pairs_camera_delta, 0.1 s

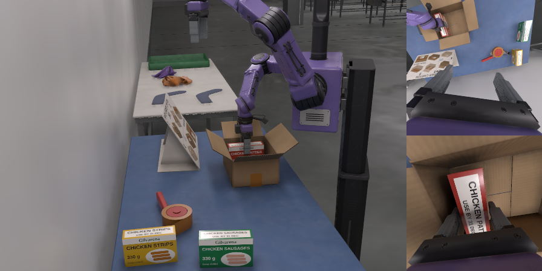R 192 59 1934, 4 94 35, 10 34 -93, 63. L -13 -349 1515, 4 94 35, -30 34 -89, 94. Base. Camera 822, -4 -94 -35

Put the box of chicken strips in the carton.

R: position x=-1 y=-18 z=-7 rotation rx=-0.1 ry=+0.0 rz=+0.1 | L: position x=-5 y=+20 z=-9 rotation rx=+0.1 ry=-1.1 rz=+0.1 grip=-10 | base forward=+0 left=+0 turn_left=+0.0
